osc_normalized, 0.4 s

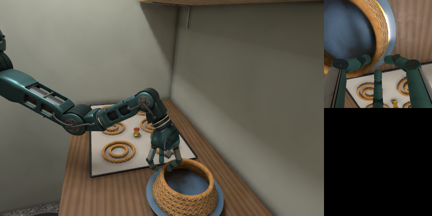R 405 -520 111, 0 1 -100, -31 95 1, 33, tips 0 -27 152, 21 12 152, -20 12 152. Base. Camera -3 -859 583, 68 60 -43, 68 -73 7

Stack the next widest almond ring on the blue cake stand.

[0.175, 0.276, 0.139, 0.001, 0.004, 0.021, 0.56, 0.000, 0.006, -0.003, 0.000, 0.000, 0.000, 0.000, 0.000, 0.000, 0.000, 0.000, 0.000]
